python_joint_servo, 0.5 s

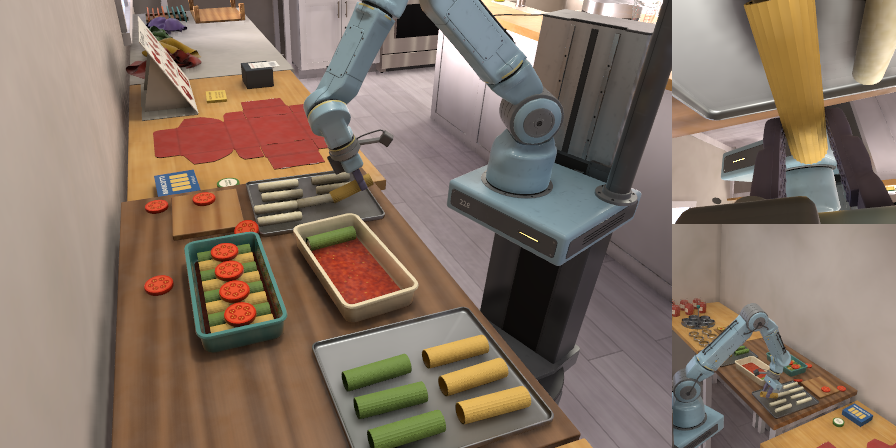R joints 37 38 17 113 -29 64 -8, 412 -167 53, -37 16 -91, -40 -92 0, 28. Torso joints 555. Camera 1093 632 616, -51 -67 -54, -79 61 0
arm.servo_j([0.653, 0.658, 0.288, 1.980, -0.506, 1.123, -0.131])
arm.gripper.move(0.028)
torso.move(0.555)

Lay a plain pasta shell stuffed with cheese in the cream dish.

arm.servo_j([0.652, 0.618, 0.278, 2.074, -0.466, 0.859, -0.020])
arm.gripper.move(0.027)
